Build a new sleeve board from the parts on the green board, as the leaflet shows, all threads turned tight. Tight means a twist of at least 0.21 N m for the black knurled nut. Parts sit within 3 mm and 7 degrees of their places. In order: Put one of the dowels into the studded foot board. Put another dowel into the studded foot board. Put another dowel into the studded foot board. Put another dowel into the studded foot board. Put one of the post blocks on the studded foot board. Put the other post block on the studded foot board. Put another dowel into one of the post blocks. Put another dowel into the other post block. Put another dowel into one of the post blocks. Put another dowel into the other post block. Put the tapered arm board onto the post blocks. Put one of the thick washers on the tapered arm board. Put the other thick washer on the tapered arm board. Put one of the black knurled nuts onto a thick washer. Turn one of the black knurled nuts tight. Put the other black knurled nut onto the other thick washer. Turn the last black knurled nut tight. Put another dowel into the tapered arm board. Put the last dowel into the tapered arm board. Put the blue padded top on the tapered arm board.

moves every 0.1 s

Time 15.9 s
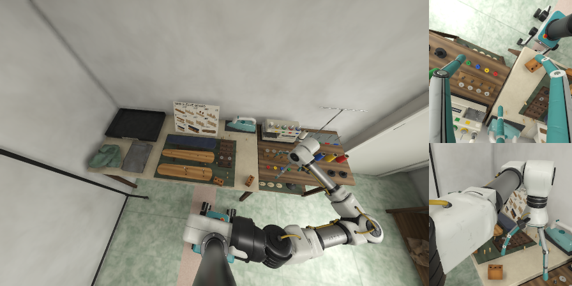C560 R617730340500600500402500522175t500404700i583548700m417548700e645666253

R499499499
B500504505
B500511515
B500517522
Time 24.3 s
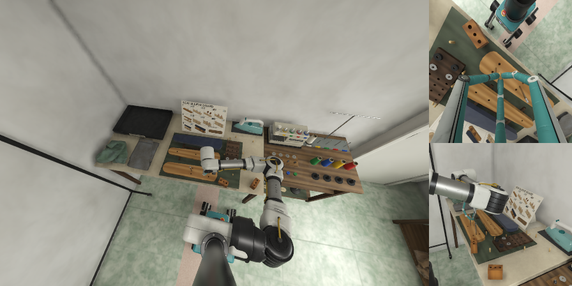C560 R488756340496600500400496499004t500491699i507504700m493504700e581688324

R497565499
R499559499
R500548499
R499533499
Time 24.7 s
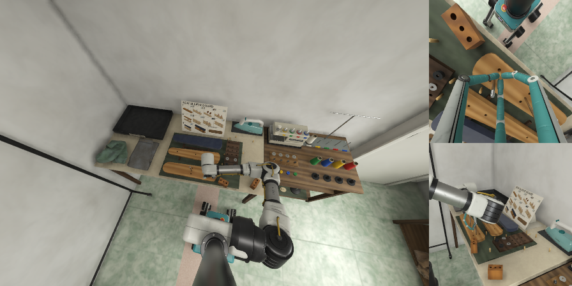C560 R487775340496600500400496498004t500491699i507504700m493504700e579698320

R499517499
hold
hold
hold
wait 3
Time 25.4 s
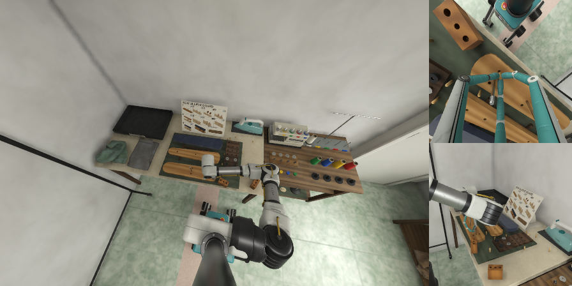C560 R487778340496600500400496498004t500491699i507504700m493504700e579700319

R499505501498500500500
R499510503497500500500
R499513503497500500500
R498511501
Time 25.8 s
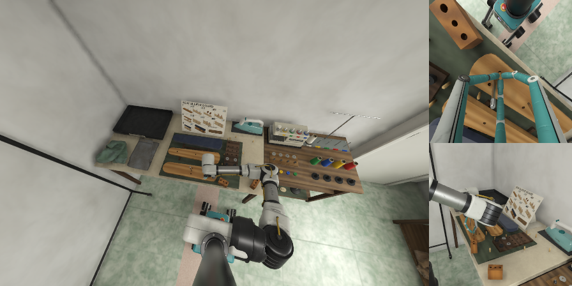C560 R487781341496600497400496499004t500491699i507504700m493504700e578701318

R499509499t500511496i483490491m518490491
R499508499
R499506500
hold
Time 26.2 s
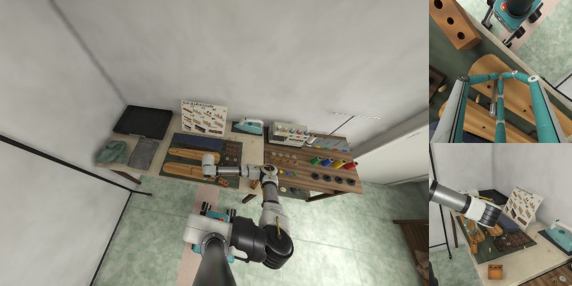C560 R487784341496600497400496499004t500491699i507504699m493504699e578702318

hold
hold
R498501499
R498504499
R499505499
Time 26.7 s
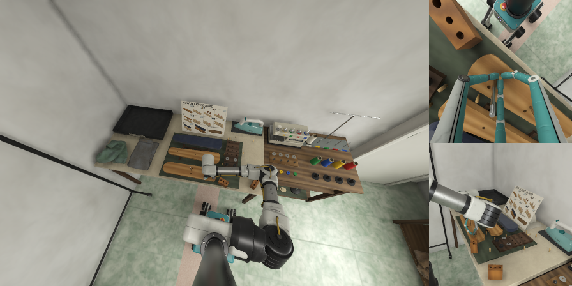C560 R487784341496600497400496499004t500491699i507504699m493504699e577702318

R499506499
hold
hold
Ri482491493m516491493
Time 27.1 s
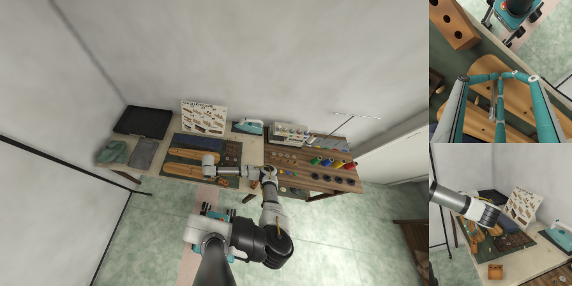C560 R487786341496600497400496499004t500491699i508504699m493504699e577703318

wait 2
R499500499t500506498i491496496m508495496
R499499499t500499500i500499500m501500500
Ri501500500m499500500
R499500500t500499500i501501500m499501500
Rt500498500i501501500m498501500
R499497499t500497500i502501500m498501500
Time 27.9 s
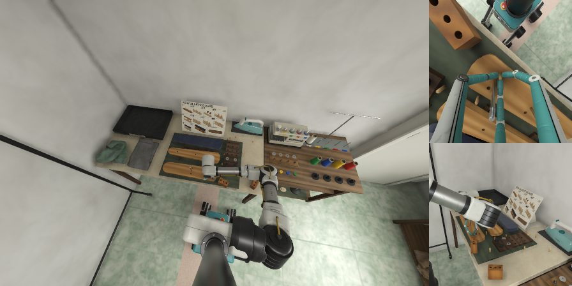C560 R487786341496600497400496499009t500488699i510505699m491505699e577703317

R499487499t500493500i506504500m494504500
R499474499t500495500m494504500
R499459500
R499446500
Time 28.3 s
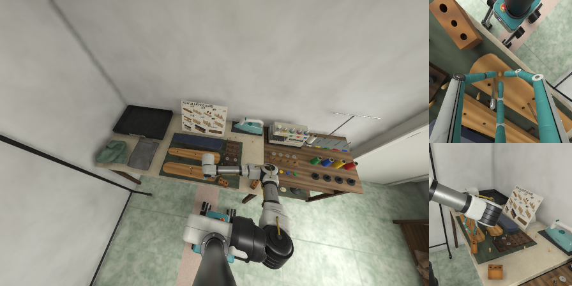C560 R487779341496600497400495499022t500482699i515508699m485509699e578700319

R499437499e505470514
R501434500e505466515
R509436500500500499500
R521443501500500498500
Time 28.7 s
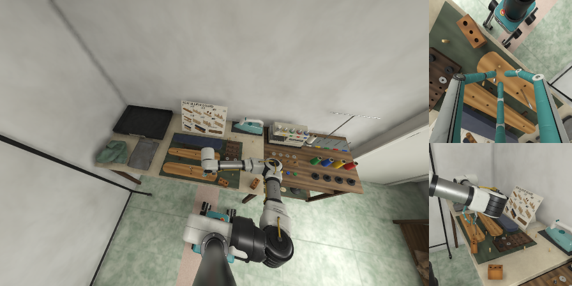C560 R488758341496600498400496499023t500482699i516509699m484509699e580690323

R538463502
R551485503500500498500
R559507503
R559521503501500499500
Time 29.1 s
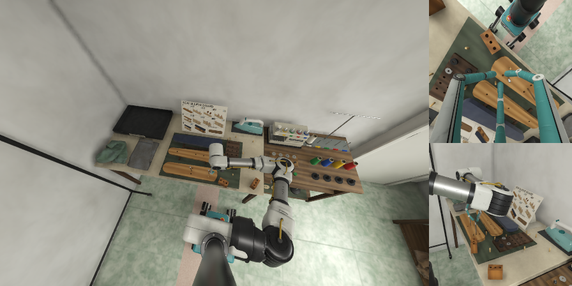C560 R503750342497600498400497499023t500482699i516509699m484509699e593684320

R557531503501500498500
R554537503
R550541503501500498500
R547545503
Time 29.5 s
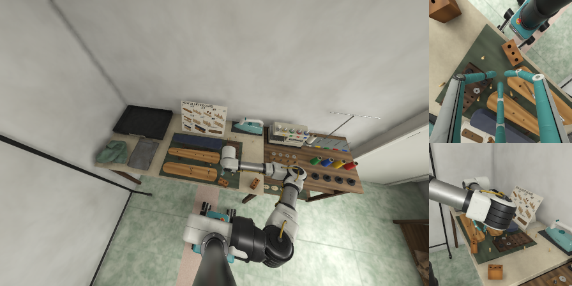C560 R522762344498600499400498499023t500482699i516509699m484509699e607688310

R543547503501500498500
R537547502
R524542501
R513534500501500499500
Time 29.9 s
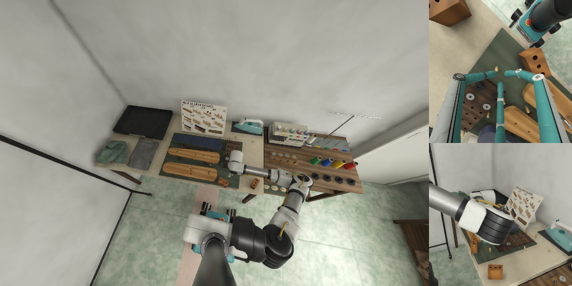C560 R535777345500600499400500499023t500482699i516509699m484509699e614692301

R504521499
hold
hold
R498500499
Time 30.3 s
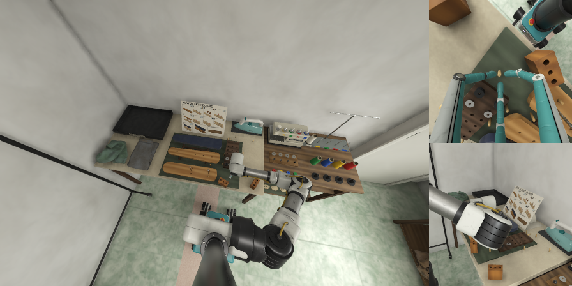C560 R536783345500600500400500499023t500482699i516509699m484509699e614695300

hold
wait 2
R500502500t500502500i498499500m502499500
R501505500i496498499m504498499
R502508500t500507498i490495497m510494497
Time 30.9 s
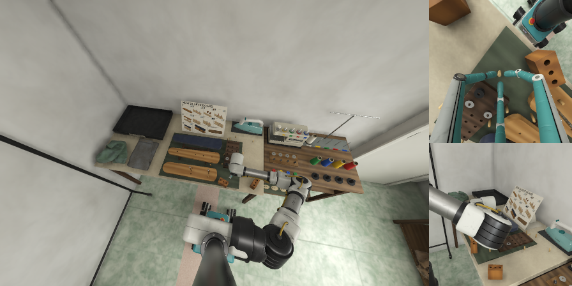C560 R536784345500600500400500499020t500483699i514508699m486508699e613695300

R501509500t500501500i499500500m501499500
R500508500t500499501i502502501m498501501
R499506499i505503502m495503502
R499504499
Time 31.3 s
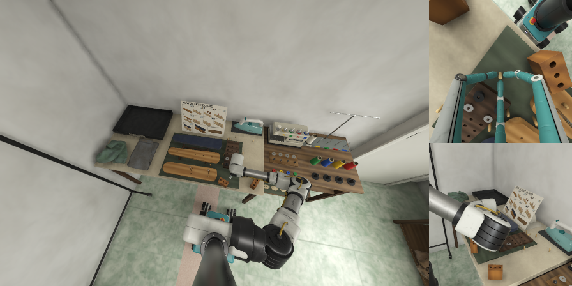C560 R537787345500600500400500499018t500484699i513508699m487507699e613696299

hold
hold
hold
Rt500503500i498498500m502499500
Rt500505500i496497500m504498500
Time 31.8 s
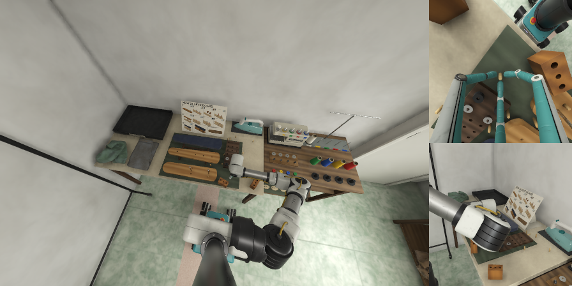C560 R537788345500600500400500499018t500484700i513508699m487508700e613697299

Rt500505500
Rt500505500i496498500m504498500
Rt500505500i496498500m504498500
Rt500505500i496498500m504497500
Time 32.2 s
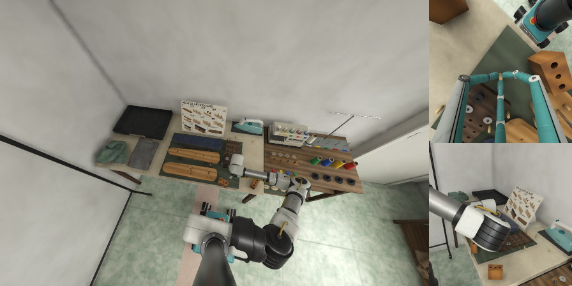C560 R537788345500600500400500499008t500490700i509505700m491506700e613697299

Rt500503498i496498498m504497498
Rt500508496i489494495m510494495
Rt500512494i483490492m517490492
Rt500513495i483490492m517490492
